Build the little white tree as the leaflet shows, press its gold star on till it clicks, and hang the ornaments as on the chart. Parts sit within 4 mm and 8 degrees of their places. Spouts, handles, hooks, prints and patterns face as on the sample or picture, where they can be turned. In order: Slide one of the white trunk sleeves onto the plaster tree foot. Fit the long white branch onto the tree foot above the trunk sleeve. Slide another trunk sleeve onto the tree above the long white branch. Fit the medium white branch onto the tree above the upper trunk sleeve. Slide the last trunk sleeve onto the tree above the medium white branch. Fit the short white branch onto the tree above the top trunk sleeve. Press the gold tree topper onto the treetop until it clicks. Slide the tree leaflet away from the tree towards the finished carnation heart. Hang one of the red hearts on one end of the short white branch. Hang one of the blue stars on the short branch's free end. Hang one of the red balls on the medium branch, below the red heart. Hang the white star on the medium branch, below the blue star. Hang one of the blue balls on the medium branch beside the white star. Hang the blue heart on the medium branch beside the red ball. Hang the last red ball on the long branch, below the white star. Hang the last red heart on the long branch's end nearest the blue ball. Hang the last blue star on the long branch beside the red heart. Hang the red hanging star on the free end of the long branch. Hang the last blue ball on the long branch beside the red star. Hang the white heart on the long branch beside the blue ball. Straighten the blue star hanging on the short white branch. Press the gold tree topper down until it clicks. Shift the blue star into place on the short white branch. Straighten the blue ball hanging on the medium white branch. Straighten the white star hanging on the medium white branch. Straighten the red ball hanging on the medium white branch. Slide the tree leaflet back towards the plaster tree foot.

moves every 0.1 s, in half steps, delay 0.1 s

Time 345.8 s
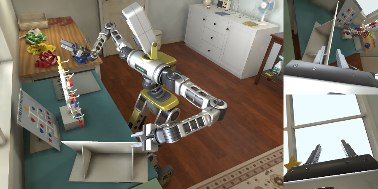C536 R372629572421446471466499594065e444632648 L491686414429561536500449586036e588656437

R500410535503486490500
R504434530502490492500
R505460520502492494500
R502484509
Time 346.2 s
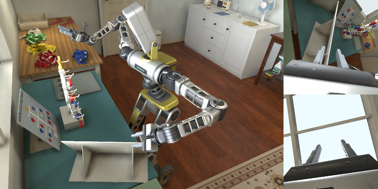C536 R372610579421452463458499591065e463622651 L491686414429561536500449586036e588656437

R501496502
R500500500
hold
hold
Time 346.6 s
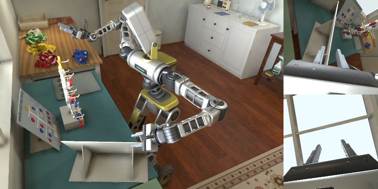C536 R372608580421453461456500590065e466622651 L491686414429561536500449586036e588656437

hold
hold
hold
hold
